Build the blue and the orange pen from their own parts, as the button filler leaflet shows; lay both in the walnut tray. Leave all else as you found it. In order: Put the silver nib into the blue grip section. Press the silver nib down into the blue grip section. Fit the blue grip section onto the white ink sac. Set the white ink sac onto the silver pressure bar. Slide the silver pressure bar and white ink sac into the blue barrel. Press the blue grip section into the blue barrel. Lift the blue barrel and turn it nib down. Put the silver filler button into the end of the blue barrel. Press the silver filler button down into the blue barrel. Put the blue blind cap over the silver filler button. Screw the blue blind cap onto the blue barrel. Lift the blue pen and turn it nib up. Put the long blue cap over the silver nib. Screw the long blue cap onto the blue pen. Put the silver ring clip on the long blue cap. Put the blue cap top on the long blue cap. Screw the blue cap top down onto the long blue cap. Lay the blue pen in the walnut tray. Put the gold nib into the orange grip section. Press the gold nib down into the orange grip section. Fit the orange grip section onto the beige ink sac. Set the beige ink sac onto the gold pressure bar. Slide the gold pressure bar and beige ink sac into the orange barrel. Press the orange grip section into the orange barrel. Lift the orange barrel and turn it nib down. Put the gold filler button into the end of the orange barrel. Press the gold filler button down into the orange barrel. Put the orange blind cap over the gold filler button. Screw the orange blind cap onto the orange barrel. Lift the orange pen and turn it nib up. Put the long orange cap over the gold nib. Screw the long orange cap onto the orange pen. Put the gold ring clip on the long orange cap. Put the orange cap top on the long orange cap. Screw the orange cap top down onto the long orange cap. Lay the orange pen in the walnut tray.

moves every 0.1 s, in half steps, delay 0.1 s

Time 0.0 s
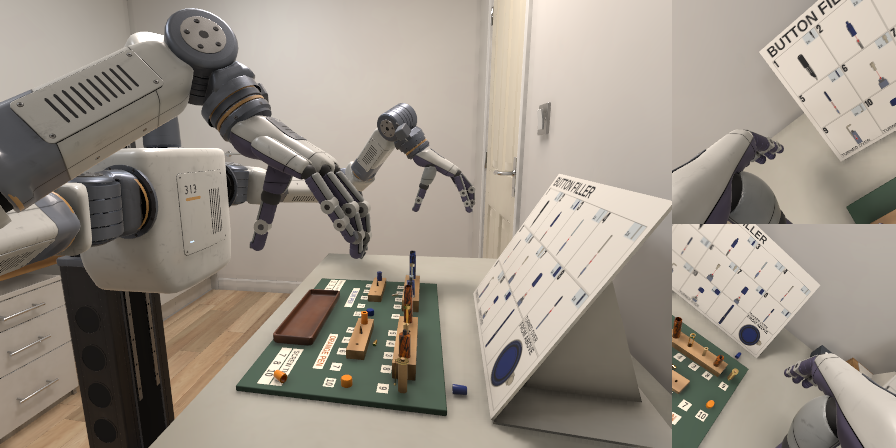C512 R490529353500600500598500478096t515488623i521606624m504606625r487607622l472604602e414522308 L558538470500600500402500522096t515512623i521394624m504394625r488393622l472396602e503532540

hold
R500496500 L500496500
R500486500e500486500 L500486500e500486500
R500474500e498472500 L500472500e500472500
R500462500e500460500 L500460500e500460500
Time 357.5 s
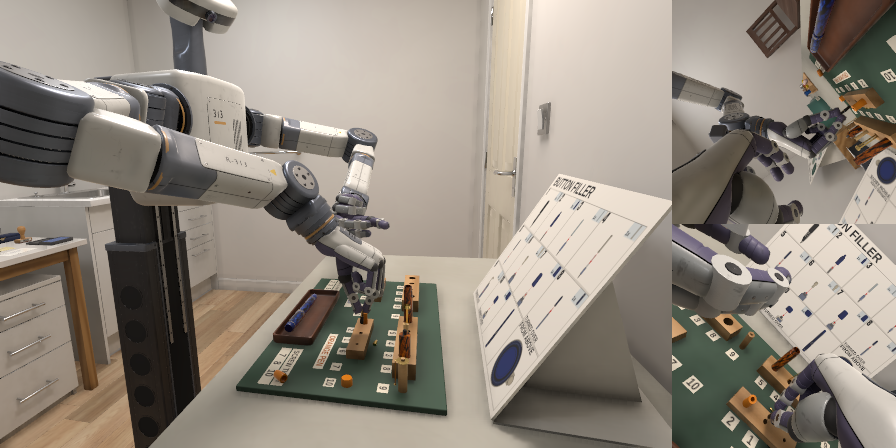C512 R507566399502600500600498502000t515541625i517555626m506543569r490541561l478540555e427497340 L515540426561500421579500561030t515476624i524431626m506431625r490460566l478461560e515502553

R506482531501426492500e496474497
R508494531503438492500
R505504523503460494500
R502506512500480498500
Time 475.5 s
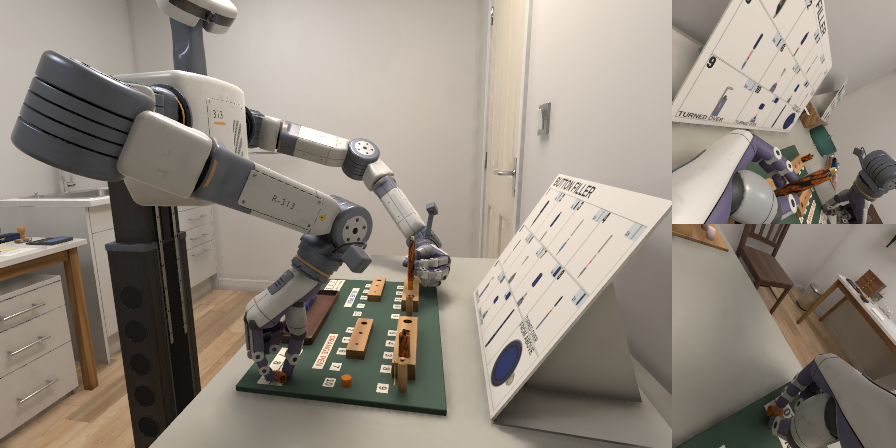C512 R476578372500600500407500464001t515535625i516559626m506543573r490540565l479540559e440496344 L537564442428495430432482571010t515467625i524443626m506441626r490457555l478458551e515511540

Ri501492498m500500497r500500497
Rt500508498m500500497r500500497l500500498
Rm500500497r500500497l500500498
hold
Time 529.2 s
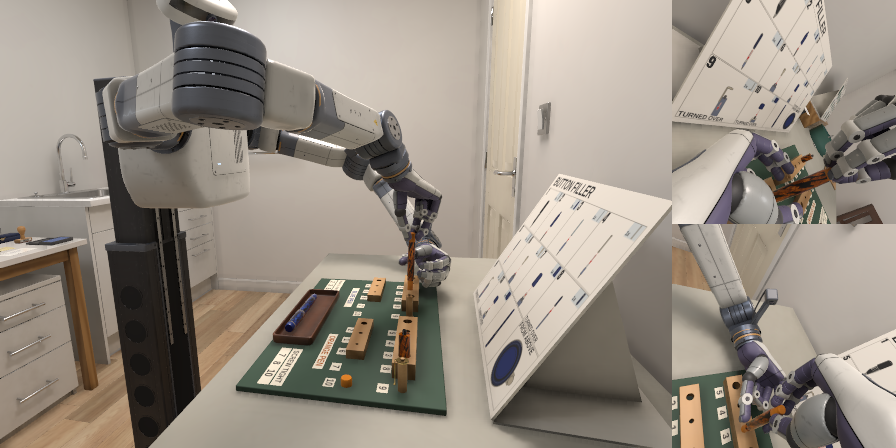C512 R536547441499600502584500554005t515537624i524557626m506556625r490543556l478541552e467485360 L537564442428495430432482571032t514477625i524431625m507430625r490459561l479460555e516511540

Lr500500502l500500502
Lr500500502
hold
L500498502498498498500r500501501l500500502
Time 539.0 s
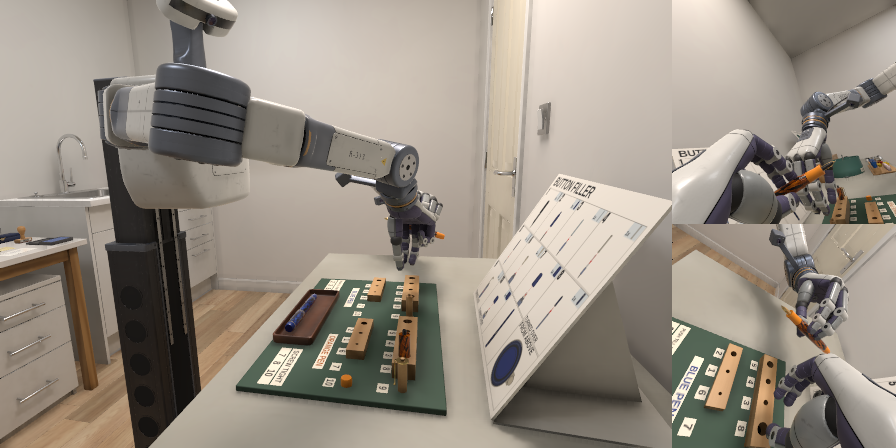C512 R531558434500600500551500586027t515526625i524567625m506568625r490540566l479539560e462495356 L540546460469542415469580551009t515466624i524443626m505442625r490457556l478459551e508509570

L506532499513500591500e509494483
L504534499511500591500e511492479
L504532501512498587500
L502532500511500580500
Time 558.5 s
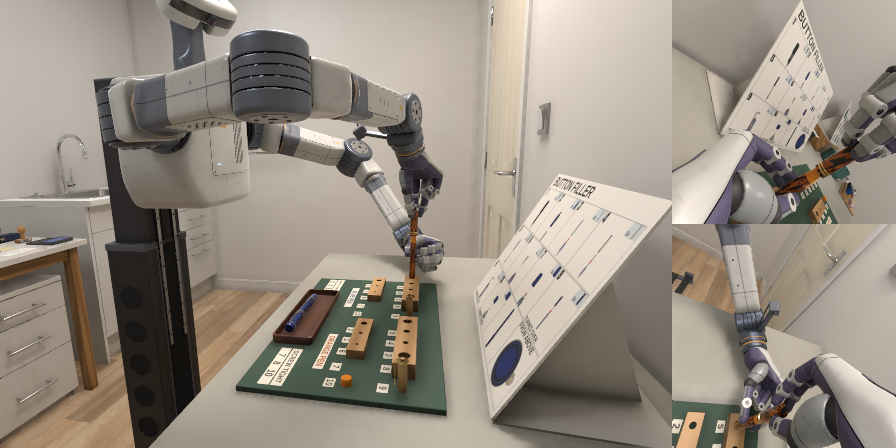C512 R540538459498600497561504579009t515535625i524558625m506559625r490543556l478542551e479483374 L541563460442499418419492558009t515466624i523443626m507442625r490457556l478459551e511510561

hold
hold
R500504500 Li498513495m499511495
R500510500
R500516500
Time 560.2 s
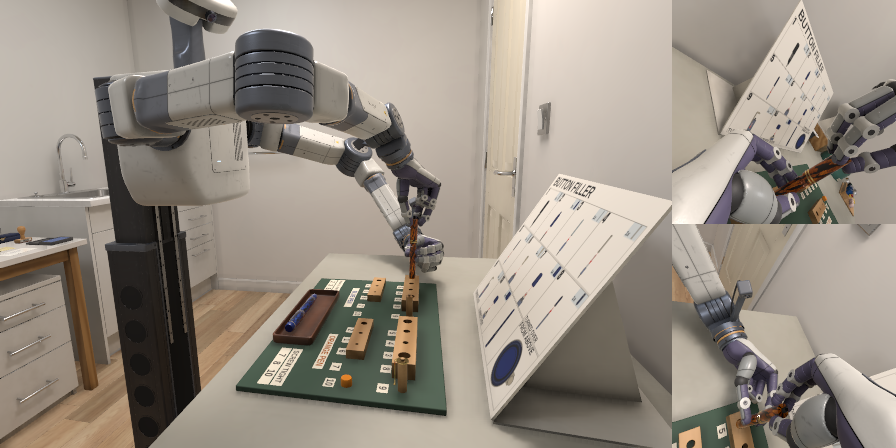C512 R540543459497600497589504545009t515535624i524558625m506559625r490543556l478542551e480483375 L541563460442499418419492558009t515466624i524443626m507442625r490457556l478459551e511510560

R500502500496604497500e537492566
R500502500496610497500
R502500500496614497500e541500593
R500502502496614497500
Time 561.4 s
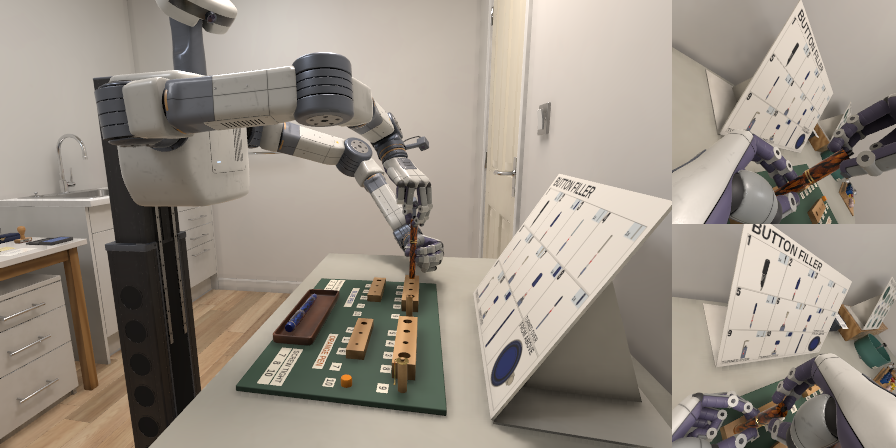C512 R540542458498600497543498410017t514531625i524562625m506564626r490543556l478542551e494481410 L541563460442499418419492558009t515466624i524443626m507442625r490457556l478459551e511510560

Rt500498500i500502501r500499504l500498504
R500500500500496500500m500499499r500498505l501498506
R500500500502468502500i500499500r500498503e495484477
R500500500502432502500r500498503l501500504
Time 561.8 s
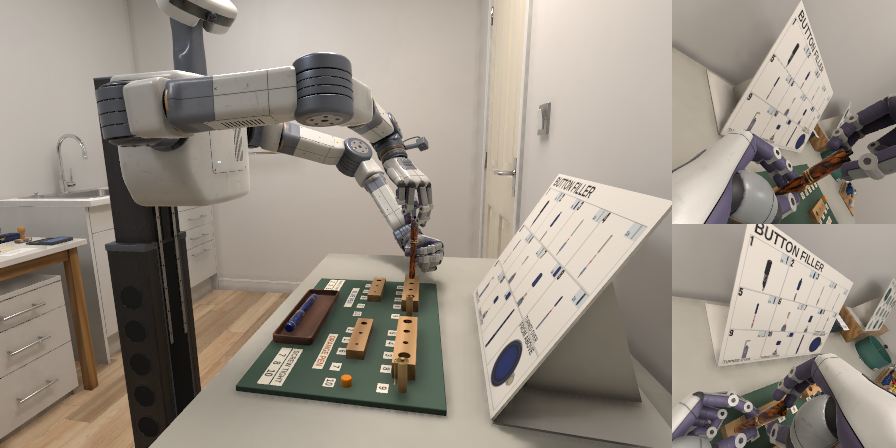C512 R540543459498600497546499411022t515528625i524565626m506565625r490541562l478539557e494481410 L541563460442499418419492558009t516466624i524443626m507442625r490457556l478459551e511510560

R498500500502412502500r500500502l500500502
R498500498504408503500t500501500r500500502e477480424
R500500498504406503500
R500500500504408503500
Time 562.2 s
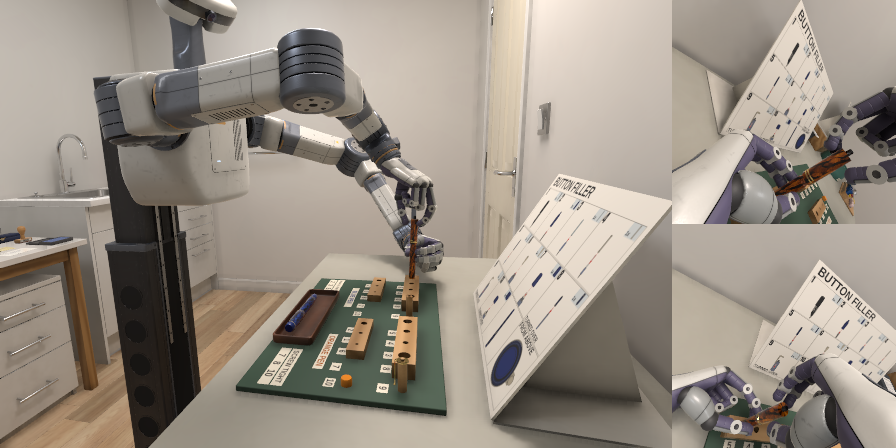C512 R540543459497600497589501455021t515529625i524565625m506565625r490540565l478539559e490477397 L541563460442499418419492558009t516466624i524443626m507442625r490457556l478459551e511510560

R500500500504408503500e468500429
R500500500504408503500
R500500500504406503500
R500500500504412503500
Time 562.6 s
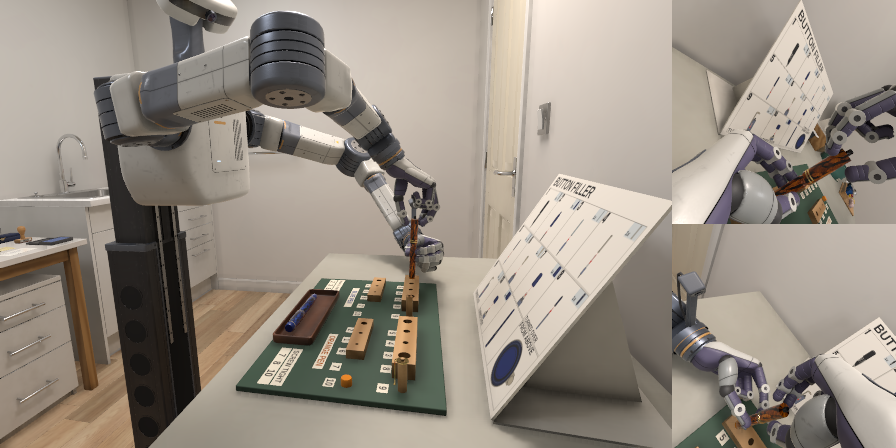C512 R540543459497600496598504521021t515529625i524565625m506565625r490540566l478539560e484476382 L541563460442499418419492558009t516466624i524443626m507442625r490457556l478459551e511510560

R502498498504440501500e484504473
hold
hold
hold
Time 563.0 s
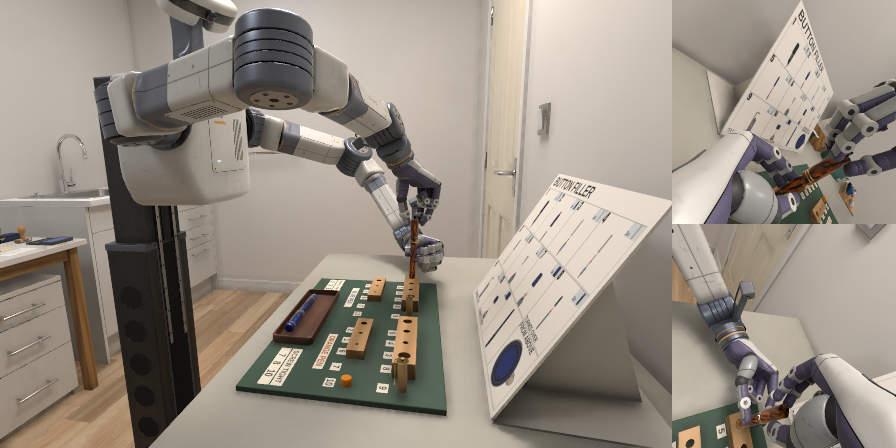C512 R540543459498600497584503554021t515529625i524565625m506565625r490540566l478539560e480477376 L541563460442499418419492558009t516466624i524443626m507442625r490457556l478459551e511510560

hold
R502504500504486503500
R502506500508468503500
R504504499508448501500
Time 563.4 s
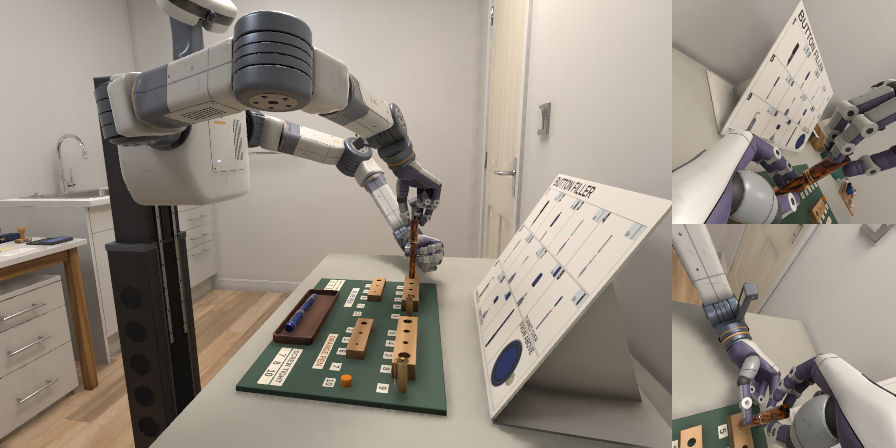C512 R540543459497600499578503562021t515529625i524565625m506565625r490540566l478539560e479479374 L541563460442499418419492558009t516466624i524443626m507442625r490457556l478459551e511510560

R502502498506434499500
R502498500504426499500
R500500500502420498500 Lt504477491m498512494
R500500502502414498500
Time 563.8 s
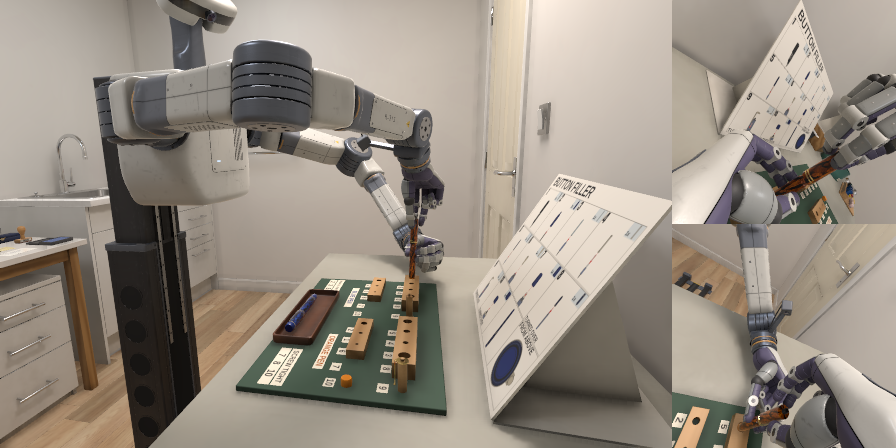C512 R540543459497600501545501590021t515529625i524565625m506565625r490540566l478539560e479486374 L541563460442499418419492558009t516466624i524443626m507442625r490457556l478459551e511510560

R500502502502406498500
R500500500502398498500
R500500500504390499500
R500500502504388499500
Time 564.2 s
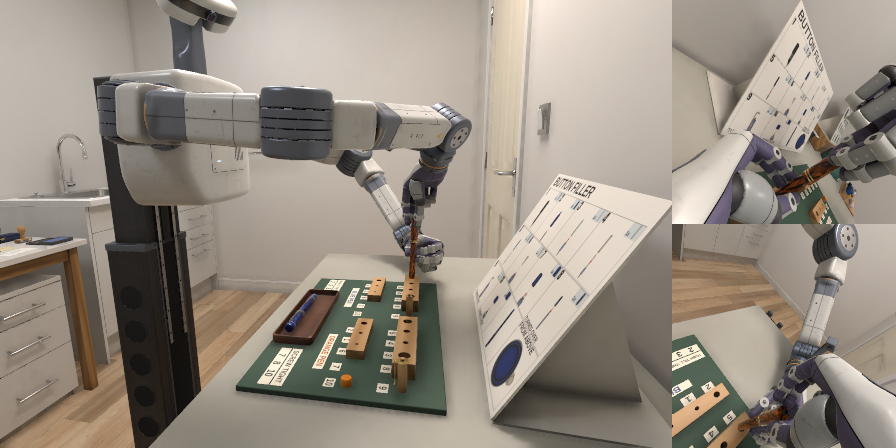C512 R540543459497600501477498597021t515529625i524565625m506565625r490540566l478539560e485495384 L541563460442499418419492558009t516466624i524443626m506442625r490457556l478459551e511510560

R500502502502386498500e542486629
R500500500500386498500
R500498500500406498500
R500498500498450500500
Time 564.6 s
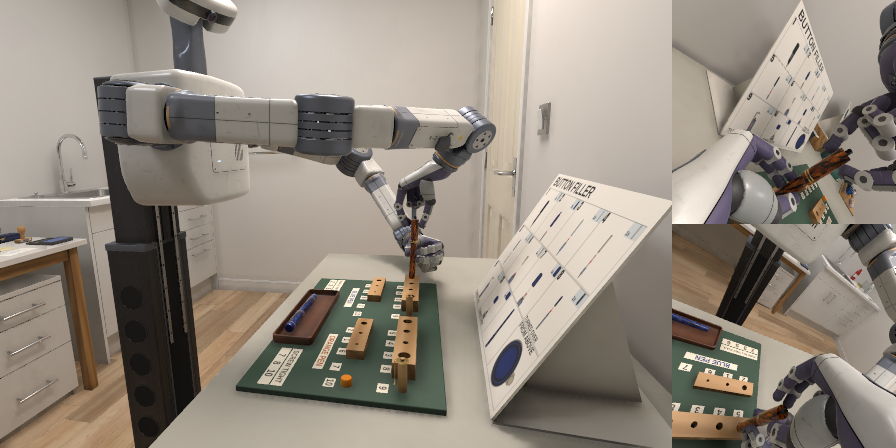C512 R540543459497600502414496550021t515529625i524565625m506565625r490540566l478539560e493494410 L541563460442499418419492558009t516466624i524443626m506442625r490457556l478459551e511510560

hold
R501500496
Rt500506500i500495500m500496500
hold
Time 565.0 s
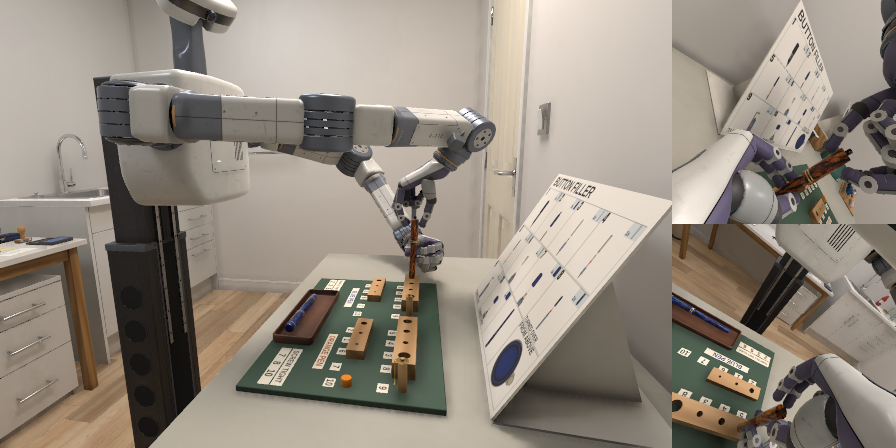C512 R540543459496600501408496539021t515529625i524564625m506564625r490540566l478539560e494493418 L541563460442499418419492558009t516466624i524443626m506442625r490457556l478459551e511510560

Rt500506500i500495500m500496501
Rt500500499i500494500m500496501
Ri500499500m500495500
Rm500494499
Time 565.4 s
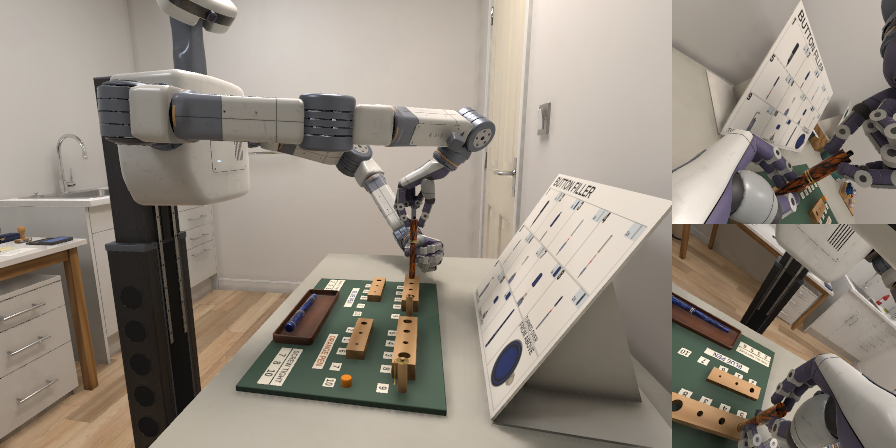C512 R540543459497600501408497539012t514532625i524559626m506559626r490540566l478539560e494493418 L541563460442499418419492558009t516466624i524443626m506442625r490457556l478459551e511510560

Rm500494499
Rt501501500m500495500
Rt501504499i499497499m500499499
Rt501507498i499495498m500498498r500501498l501501498
R500500500500518500500i499496499r500500497 Lt503477491m499511495
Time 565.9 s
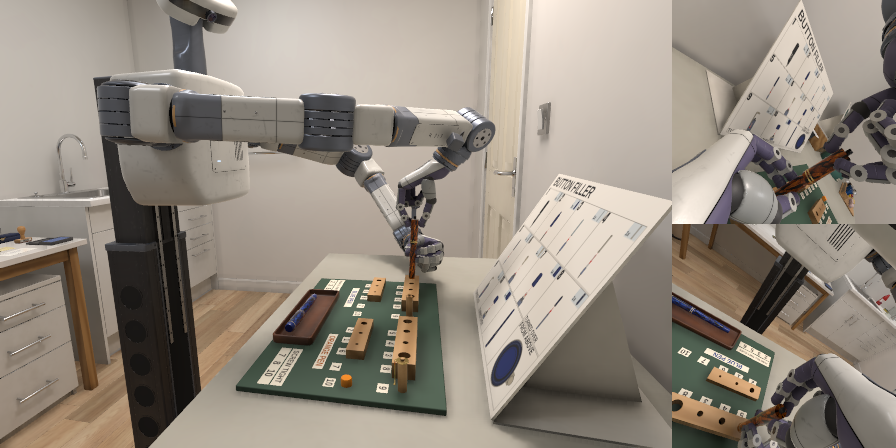C512 R540543459497600501408497539011t515531624i524559626m506554626r490540566l478539560e494493418 L541563460442499418419492558009t516466624i524443626m506442625r490457556l478459551e511510560

R500500500498558500500t501508498i499496499l501500497e492506426
R500500498498590500500t501508498m500498499r500500497l500500498
R501500496498604500500t502509498i499495498m499497498r500500497l500500498
R500498498498606502500t502510498i499494498m499496498r500500497l500500498e461506379
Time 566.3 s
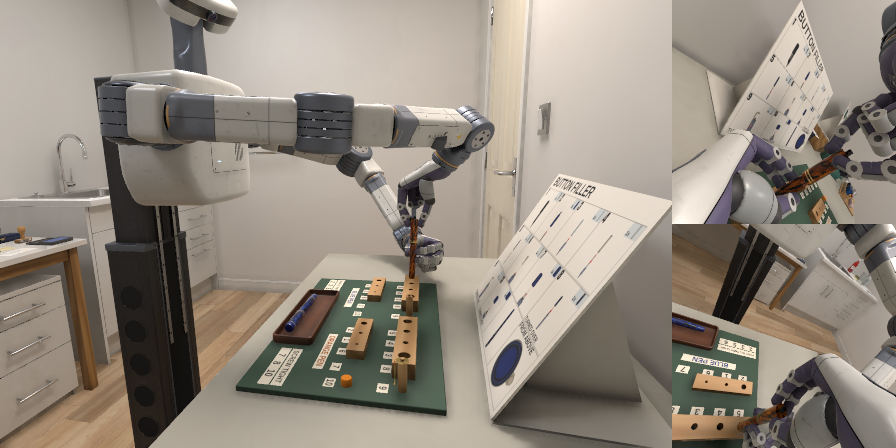C512 R540544459497600500427498568009t514532624i523558625m507554625r490540563l479539557e493494405 L541563460442499418419492558009t515466624i524443626m505442625r490457556l478459551e511510560

R500498502498606502500t502510497r500500497l501501498
R498498502498604500500t502510497i499493498l500501498
R498498502500606500500t503510497r500501497l500501498e459472417
R500498500500598500500l500500498e465444436
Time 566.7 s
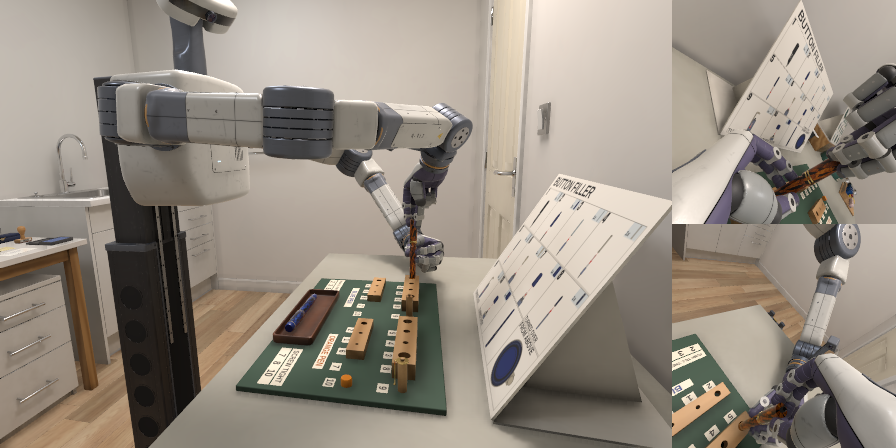C512 R540544459497600499495500600008t514533624i524558625m506553624r490540559l479540554e484494383 L541563460442499418419492558009t515466624i524443626m505442625r490457556l478459551e511510560

R500498500500588500500
R498498502498578500500r499501499l500501498
R497498504498574500500e494436497
R500498502498572500500e501436510
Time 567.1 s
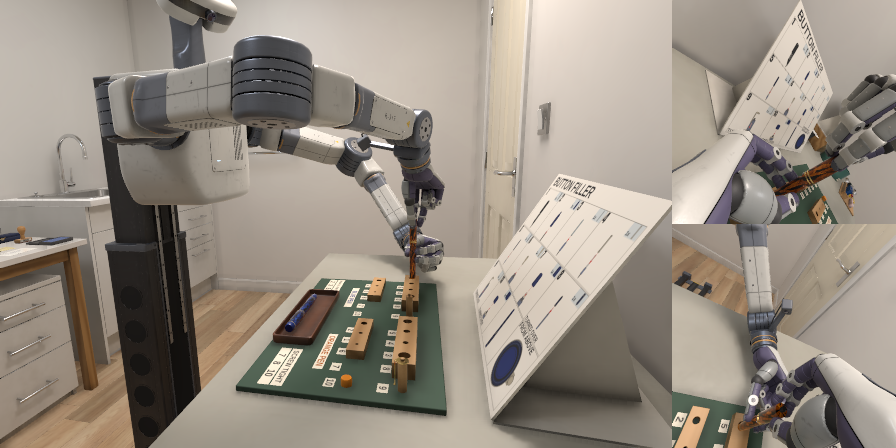C512 R540544459496600501557502582008t514533624i524558625m506553624r490541557l479541552e479483374 L541563460442499418419492558009t515466624i524443626m505442625r490457556l478459551e511510560

R500498500498570500500m500497499r500502499
R500498500498574502500e512466528
R500498502498582502500
R502498502498590502500
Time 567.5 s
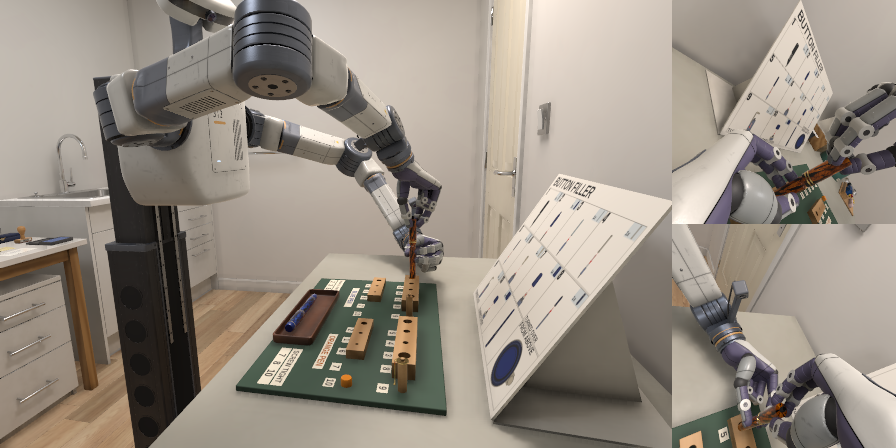C512 R540544459497600501590503543008t514533624i524558626m506553624r490543556l478542551e480473377 L541563460442499418419492558009t515466624i524443626m505442625r490457556l478459551e511510560

R502498502496600501500e533494563
R500498502496604501500e537492580
R500498502496604501500
R500500502496606501500e533506592
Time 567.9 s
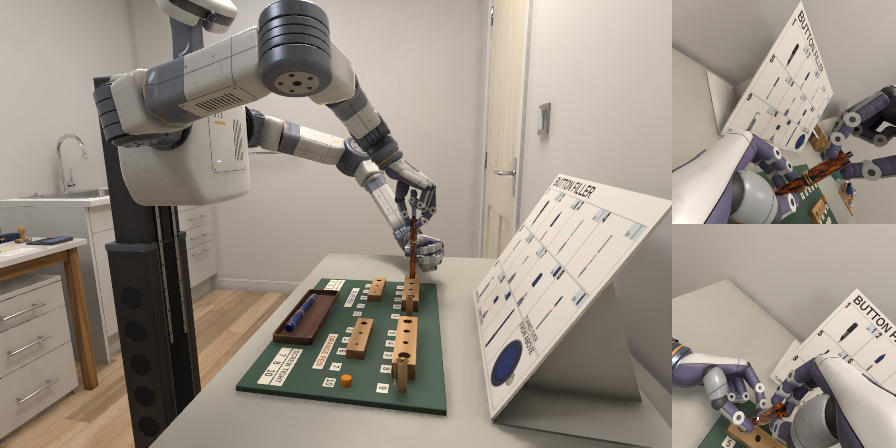C512 R540543459497600502597504476008t514533624i524558626m506553625r490543556l478542551e487471389 L541563460442499418419492558009t515466624i524443626m505442625r490457556l478459551e511510560

R500500502495608503500
R500498502495590503500t502506498i499495498m500499499 Lt503477491
R498498502496550501500t500501500i500499500m500499500
R496498499498516502500t500498500i500502500m500502500
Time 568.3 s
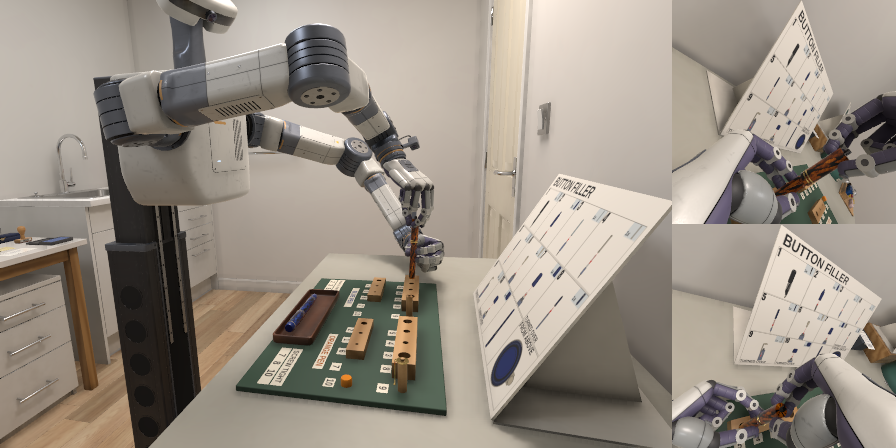C512 R541543459497600502557503418008t514533624i524558626m506553625r490543556l478542551e492474406 L541563460442499418419492558009t515466624i524443626m505442625r490457556l478459551e511510560

Rt500496500i500504500m500504500
Rt501495500i500507500m500509500r500499501l500499501
Ri500505500m500511500r500499502
Rt501500500r500498506l500499504
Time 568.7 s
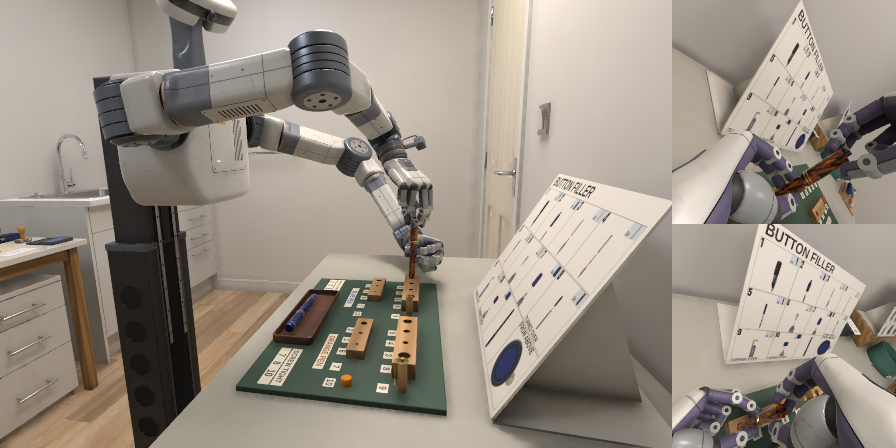C512 R540543459497600501551502414016t514529624i524562626m506558625r490543556l478541551e493474408 L541563460442499418419492558009t515466624i524443626m505442625r490457556l478459551e511510560

Rt501501500m500503500r500499504l500499503
R500502500502484500500r500499507l501499506
R500502500502444500500r500499505e488480458
R500500498502408498500l501499504
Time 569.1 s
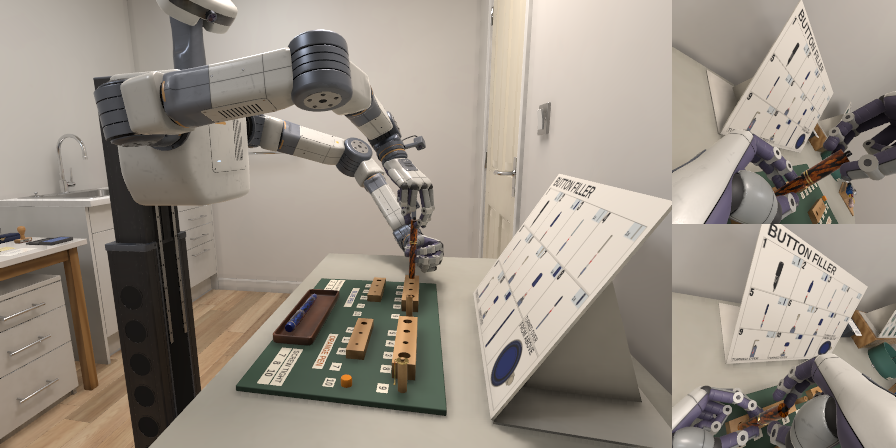C512 R540544459497600501558503419022t515529624i524565626m506566625r490541563l478540556e492473405 L541563460442499418419492558009t515466624i524443626m505442625r490457556l478459551e511510560

R498498498504392499500l500500502
R498498498504390499500r500500501e465494406
R500500500504390499500l500500501
R500500500504392499500e463506422
